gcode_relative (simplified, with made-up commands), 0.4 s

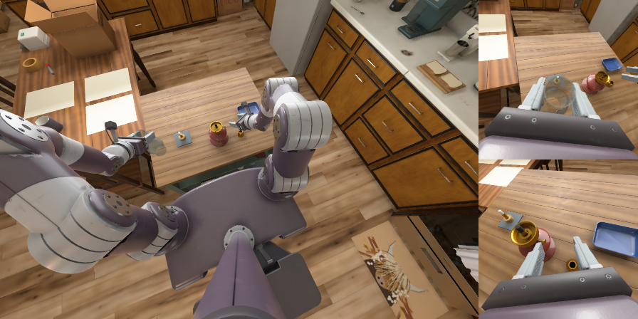R 487 -206 174, 69 33 -65, 44 -90 1, 58. L 456 212 337, 71 -34 -62, -43 -90 1, 50. Base. Camera -6 -22 925, 33 -14 -93, -39 -92 0

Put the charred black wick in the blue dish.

T1 G91 G1 X10.2 Y80.8 Z30.5 A0.5 B0.2 C9.5 S51.9
T2 G91 G1 X0.3 Y0.3 Z-0.2 A0.0 B0.0 C0.0 S44.6
